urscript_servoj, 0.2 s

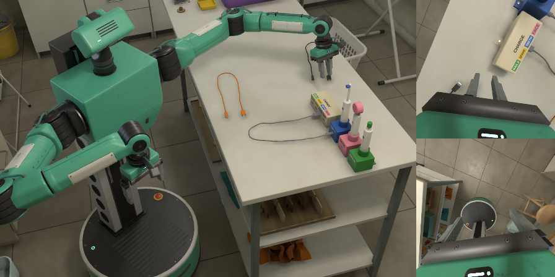R joints 112 49 -89 119 -68 98 -108, 461 -196 244, 0 0 -100, 0 -100 0, 110. L joints 108 94 -101 73 97 -83 -37, 458 786 111, 26 -8 -96, -27 -96 0, 28. Torso joints 585. Base. Camera 1314 -726 1345, -53 50 -68, 72 69 -6
servoj([1.9596, 0.8556, -1.5469, 2.0780, -1.1913, 1.7188, -1.8869]) # right
rq_move(0) # right
servoj([1.8780, 1.6361, -1.7705, 1.2712, 1.6856, -1.4486, -0.6409]) # left
rq_move(189) # left
set_torso([0.585])
set_base([0.000, 0.000, 0.0000])

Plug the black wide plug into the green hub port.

servoj([1.8541, 1.6171, -1.7737, 1.1222, 1.7439, -1.4679, -0.9381]) # left
set_base([0.000, 0.000, -0.0001])
